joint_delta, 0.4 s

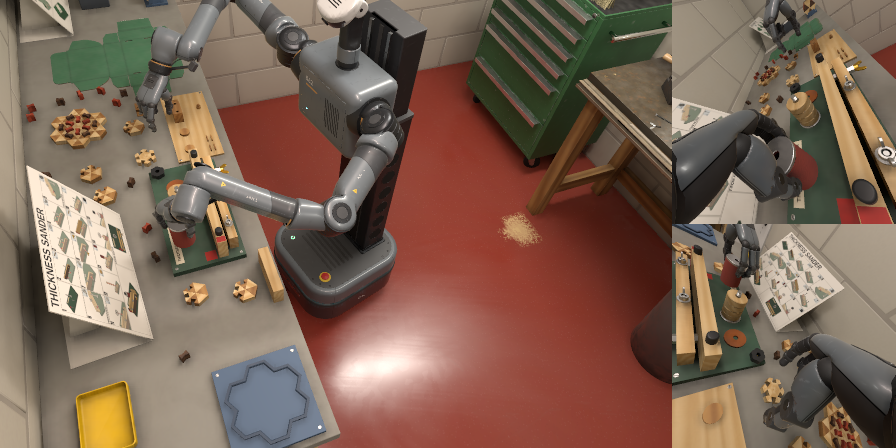R joints 80 104 -72 130 93 -49 23, 532 -263 150, 1 0 -100, 90 43 0, 44, tips 17 5 123, 27 87 125, 6 43 75, -13 40 66. L joints 64 42 -35 80 92 -84 -37, 650 102 113, 0 0 -100, -17 99 0, 53, tips 17 -13 124, 27 -82 125, 6 -84 125, -15 -77 121. Torso joints 548. Base. Camera 879 948 1230, -41 -45 -80, -80 59 8

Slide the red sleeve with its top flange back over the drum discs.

R500500500500501500499499t500500500i500501500m500500499r500500500 L565492518489516453544485t501492499i500505500m500503500r500500500 B500500500
